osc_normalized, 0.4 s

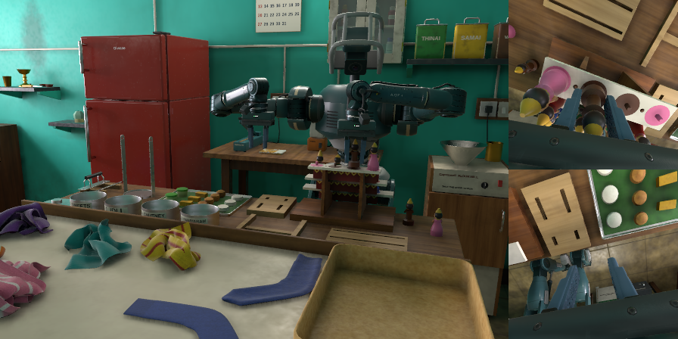R 344 -293 212, 0 0 -100, -1 -100 0, 42. L 476 69 209, 1 0 -100, 16 -99 0, 34. Base. Camera 1822 228 475, -92 -33 -22, -34 94 1

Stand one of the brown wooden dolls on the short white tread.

[0.000, 0.000, 0.000, 0.000, 0.000, 0.000, 0.23, 0.000, 0.001, -0.028, 0.000, 0.000, 0.000, 1.00, 0.000, 0.000, 0.000]
